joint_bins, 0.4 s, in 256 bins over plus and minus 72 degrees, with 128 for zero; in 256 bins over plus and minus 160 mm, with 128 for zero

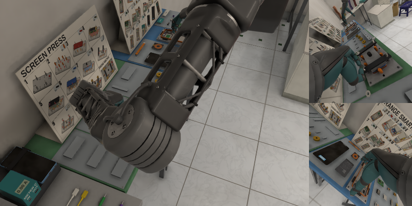R joints -67 -6 23 137 40 -39 -33, 158 -339 91, 0 0 -100, 100 0 0, 96, tips 15 -12 123, 21 106 124, 4 106 125, -13 107 122. L joints 36 61 -79 105 95 -45 -76, 331 198 58, 0 0 -100, 19 98 0, 4, tips 18 -32 107, 18 -59 109, 6 -44 67, -10 -41 59. Torso joints 565. Base. Camera 83 781 801, 13 -67 -73, -98 -21 2

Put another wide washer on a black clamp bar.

128 128 128 128 128 128 128 255 128 128 128 128 128 128 128 128 128 128 128 128 128 127 128 127 126 128 129 2 128 128 128 128 128 128 128 128 128 128 128 128 128 128 128 128
